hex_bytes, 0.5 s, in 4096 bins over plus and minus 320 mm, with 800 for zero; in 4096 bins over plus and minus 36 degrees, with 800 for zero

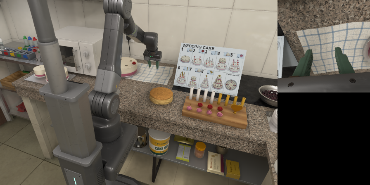R 97 592 1248, 11 94 32, -94 -1 35, 42. Base. Camera 743, 0 54 84, 100 1 0

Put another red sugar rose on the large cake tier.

9DB5267398097007EE9D4800800800
